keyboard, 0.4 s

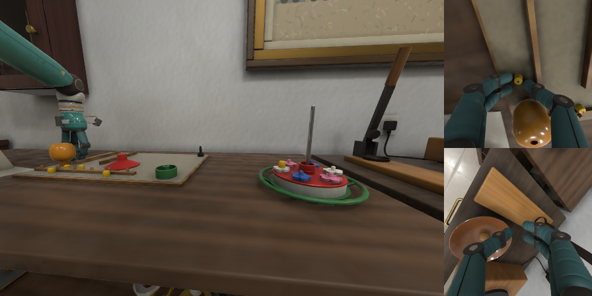R 520 -16 294, -13 92 38, -53 -39 75, 15, tips 0 -17 145, 12 16 147, -12 16 147. L -495 115 499, -1 100 -2, 93 0 -38, 18, tips 0 18 145, 12 -17 147, -12 -17 146. Base. Head 31 10. Camera 143, 0 17 99, 100 0 0

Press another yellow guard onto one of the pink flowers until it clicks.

R> x1 L> w1 x9 thumb 0 -5 0 index 0 5 0 middle 0 4 0
